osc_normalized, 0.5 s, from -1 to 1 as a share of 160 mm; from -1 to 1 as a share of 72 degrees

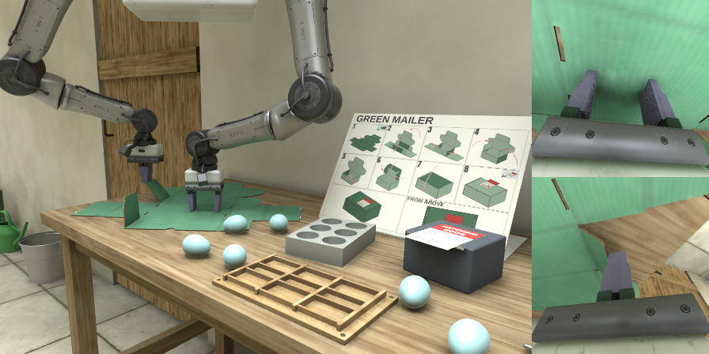R -167 -175 69, 0 -1 -100, -16 -99 1, 0. L -19 12 15, 0 0 -100, -16 -99 0, 58. Base. Camera 1044 96 291, -98 7 -18, 8 100 0

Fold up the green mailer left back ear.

[0.062, 0.363, -0.031, 0.000, 0.000, 0.000, 1.00, 0.000, 0.000, 0.000, 0.000, 0.000, 0.000, -0.23, 0.000, 0.000, 0.000]
